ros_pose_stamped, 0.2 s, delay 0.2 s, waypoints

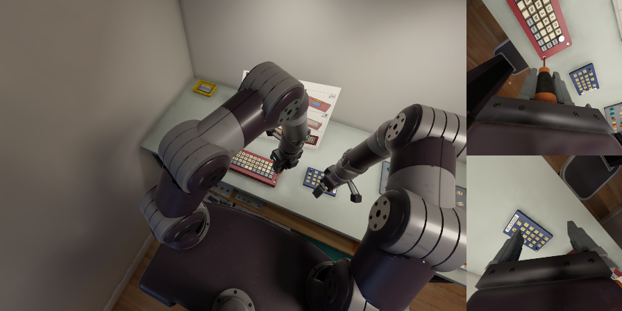R 421 -183 974, -1 0 -100, -78 63 1, 88. L 403 8 1034, 0 0 -100, 76 -65 0, 30. Base. Head 24 60. Camera 4 26 1751, 45 20 -87, 41 -91 0
right_pose: {position: {x: 0.4208, y: -0.1835, z: 0.9742}, orientation: {x: 0.431, y: -0.902, z: -0.003, w: 0.003}}
right_gripper: {position: 0.0885}
left_pose: {position: {x: 0.4032, y: 0.0077, z: 1.0341}, orientation: {x: 0.907, y: 0.421, z: -0.001, w: 0.001}}
left_gripper: {position: 0.0300}
base: {forward: 0.0000, left: 0.0000, turn_left: 0.000}
head: {pan: 0.420, tilt: 1.050}

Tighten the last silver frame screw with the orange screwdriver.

right_pose: {position: {x: 0.4207, y: -0.1835, z: 0.9741}, orientation: {x: 0.435, y: -0.900, z: 0.001, w: 0.005}}
left_pose: {position: {x: 0.4034, y: 0.0076, z: 1.0343}, orientation: {x: 0.649, y: 0.761, z: 0.000, w: -0.004}}
left_gripper: {position: 0.0000}
base: {forward: 0.0003, left: -0.0001, turn_left: 0.001}
head: {pan: 0.415, tilt: 1.051}
